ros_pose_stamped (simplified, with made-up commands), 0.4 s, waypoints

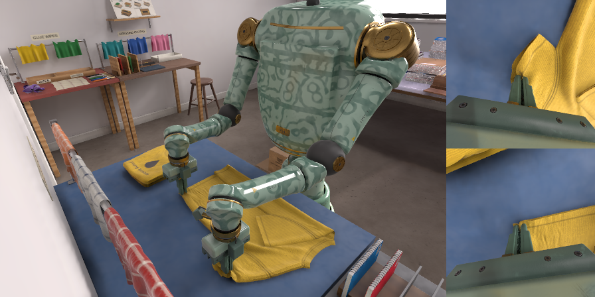R 476 -167 776, 2 0 -100, -100 -1 -2, 3. L 553 177 781, 2 0 -100, -100 0 -2, 2. Base. Camera 813 526 1376, -52 -69 -50, -78 62 -4
right_pose: {position: {x: 0.4760, y: -0.1672, z: 0.7764}, orientation: {x: -0.709, y: 0.705, z: -0.009, w: 0.006}}
right_gripper: {position: 0.0029}
left_pose: {position: {x: 0.5532, y: 0.1767, z: 0.7810}, orientation: {x: -0.709, y: 0.706, z: -0.010, w: 0.008}}
left_gripper: {position: 0.0021}
base: {forward: 0.0000, left: 0.0000, turn_left: 0.000}

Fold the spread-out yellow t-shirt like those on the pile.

right_pose: {position: {x: 0.4715, y: -0.1680, z: 0.7904}, orientation: {x: -0.706, y: 0.707, z: -0.031, w: 0.024}}
right_gripper: {position: 0.0059}
left_pose: {position: {x: 0.5420, y: 0.1782, z: 0.8163}, orientation: {x: -0.709, y: 0.704, z: -0.031, w: 0.025}}
left_gripper: {position: 0.0000}
base: {forward: 0.0001, left: 0.0000, turn_left: 0.000}
